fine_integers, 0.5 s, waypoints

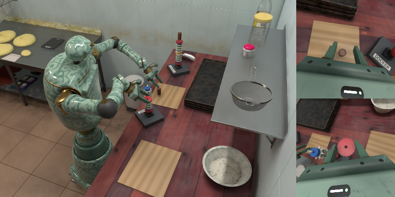R 475 -66 1115, 71 16 -69, 17 -98 -5, 54. L 532 309 932, 64 -29 -71, -41 -91 1, 51. Base. Camera 614 -1205 2120, -9 75 -66, 100 8 -4
47461,-6576,111476,-27757,-2057,-11903,5426,53194,30910,93175,27040,-5678,11024,5088,0,0,0

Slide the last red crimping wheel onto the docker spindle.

45866,4524,114558,-27442,-2379,-11766,5136,53307,31287,91117,27077,-5621,11052,5088,8,-17,0
